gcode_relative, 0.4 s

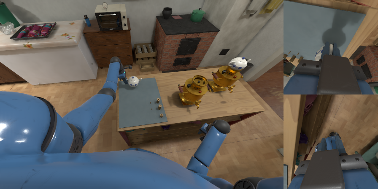R 384 -364 15, 7 -4 -100, -52 -85 0, 32. L 671 312 81, 3 -25 -97, 94 32 -5, 13. Base. Head 14 56. Camera 99 19 792, 55 14 -83, 25 -97 0

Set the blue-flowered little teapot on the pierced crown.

T2 G91 G1 X5.3 Y-80.2 Z45.3 A0.4 B5.1 C-4.2 S0.2
